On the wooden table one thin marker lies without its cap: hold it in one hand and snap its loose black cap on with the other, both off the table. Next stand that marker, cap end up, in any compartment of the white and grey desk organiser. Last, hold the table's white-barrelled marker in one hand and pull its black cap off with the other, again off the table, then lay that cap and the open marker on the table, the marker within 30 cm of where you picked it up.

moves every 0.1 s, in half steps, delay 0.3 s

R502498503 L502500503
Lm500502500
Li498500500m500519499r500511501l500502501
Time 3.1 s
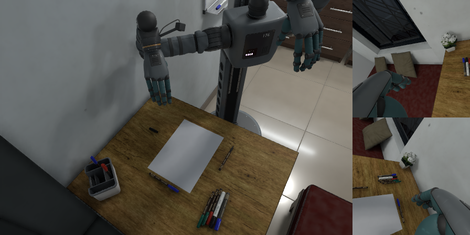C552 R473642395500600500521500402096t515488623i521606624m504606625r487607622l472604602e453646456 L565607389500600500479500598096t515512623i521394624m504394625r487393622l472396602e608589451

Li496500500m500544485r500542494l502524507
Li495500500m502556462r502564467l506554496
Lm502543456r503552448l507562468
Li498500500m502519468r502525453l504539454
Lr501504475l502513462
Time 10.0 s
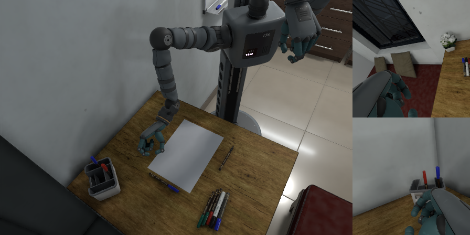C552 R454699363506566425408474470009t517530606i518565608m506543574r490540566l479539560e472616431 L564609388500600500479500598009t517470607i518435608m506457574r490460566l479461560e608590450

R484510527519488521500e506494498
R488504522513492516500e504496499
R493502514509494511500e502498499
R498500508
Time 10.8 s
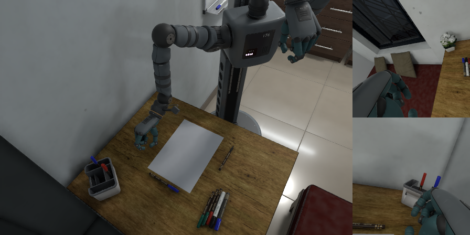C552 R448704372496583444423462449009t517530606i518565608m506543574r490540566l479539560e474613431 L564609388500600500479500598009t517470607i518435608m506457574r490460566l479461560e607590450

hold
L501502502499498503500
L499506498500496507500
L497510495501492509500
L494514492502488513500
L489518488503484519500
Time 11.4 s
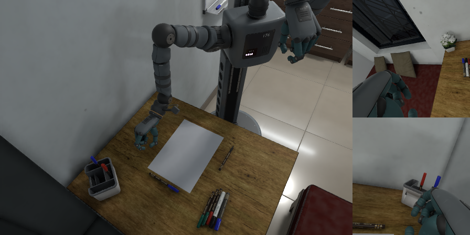C552 R448704372496583444423462449009t517530606i518565608m506543574r490540566l479539560e474613431 L563610388498600500478500597009t517470607i518435608m506457574r490460566l479461560e608590450

L487524484506482523500
L485528481505478526500
L483532478504474528500
L482534476507470532500e499528469
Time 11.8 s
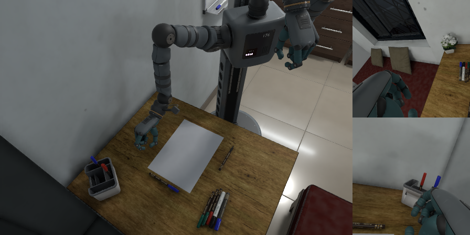C552 R448704372496583444423462449009t517530606i518565608m506543574r490540566l479539560e474613431 L560614384484599502467493594009t517470607i518435608m506457574r490460566l479461560e608592447

L481538474512466535500e498532465
L479542473513462537500e499532467
L479546473514458539500
L479550473517454539500
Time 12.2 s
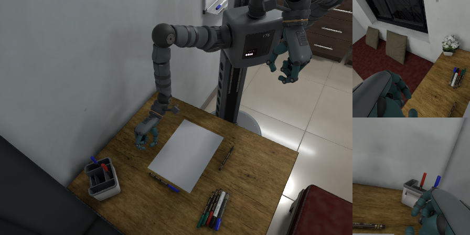C552 R448704372496583444423462449009t517530606i518565608m506543574r490540566l479539560e474613431 L554622377457590501448474581009t517470607i518435608m506457574r490460566l479461560e609597441

L479552473521452542500
L478554471523448542500
L481558472525444541500e497548466
L483562475528442542500e501552466
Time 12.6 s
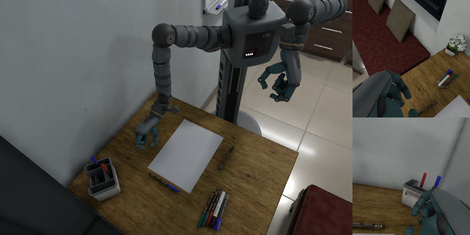C552 R448704372496583444423462449009t517530606i518565608m506543574r490540566l479539560e474613431 L548633370432573493436446554009t517470607i518435608m506457574r490460566l479461560e609604435

L486566478532440541500e500550471
L485568481536438539500e495550474
L484572484537436538500e495554474
L487576487539434534500e494556477
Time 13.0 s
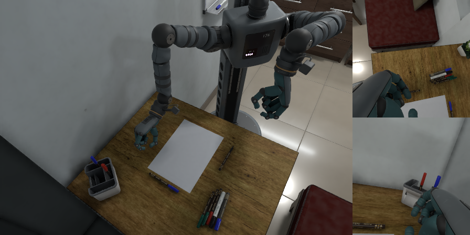C552 R448704372496583444423462449009t517530606i518565608m506543574r490540566l479539560e474613431 L543647363420554474442419510009t517470607i518435608m506457574r490460566l479461560e610614428

L490578492543436532500e491554479
L491578497544436530500e493556483
L492580503545436528500e494556484
L493580507545438525500e491554487
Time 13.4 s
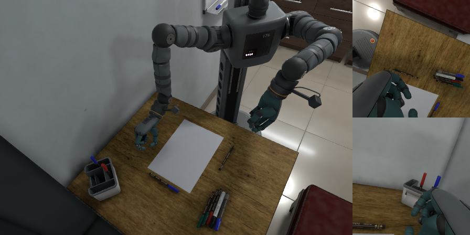C552 R448704372496583444423462449009t517530606i518565608m506543574r490540566l479539560e474613431 L540661359424546453468412466009t517470607i518435608m506457574r490460566l479461560e610625424

L492578513546440522500e492554491
L491576516548442521500e491554494
L490572521547444519500e492550496
L489568524544448516500e493548497
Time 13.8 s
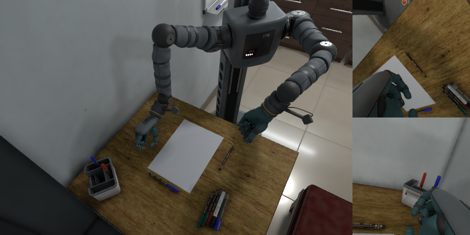C552 R448704372496583444423462449009t517530606i518565608m506543574r490540566l479539560e474613431 L538680359442552437509428431009t517470607i518435608m506457574r490460566l479461560e610637421

L491564526543452514500
L489558527542454513500
L487554528541458511500
L489546527538462511500
